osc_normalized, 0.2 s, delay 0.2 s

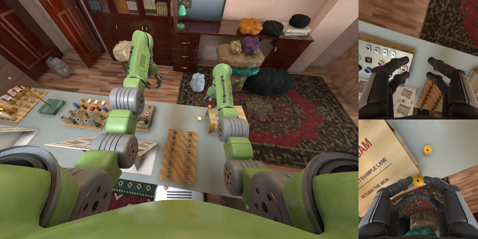R 622 -206 113, 0 0 -100, 50 87 0, 18, tips 19 -17 147, 18 17 147, -18 7 143, -18 -7 143. L 682 176 223, 0 0 -100, 13 -99 0, 38, tips 19 27 147, 18 -27 147, -18 -27 146, -18 27 146. Base. Camera 104 1 753, 52 1 -85, 2 -100 0

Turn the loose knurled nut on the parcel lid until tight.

[-0.047, -0.014, 0.000, 0.000, 0.003, -0.715, 0.95, 0.000, 0.000, 0.000, 0.000, 0.008, 0.006, 0.000, 0.008, 0.001, 0.000, -0.008, 0.001, 0.000, 0.000, 0.000, 0.000, 0.000, 0.000, 0.40, 0.000, 0.000, 0.000, 0.000, 0.000, 0.000, 0.000, 0.000, 0.000, 0.000, 0.000, 0.000, 0.000, 0.000, 0.000]
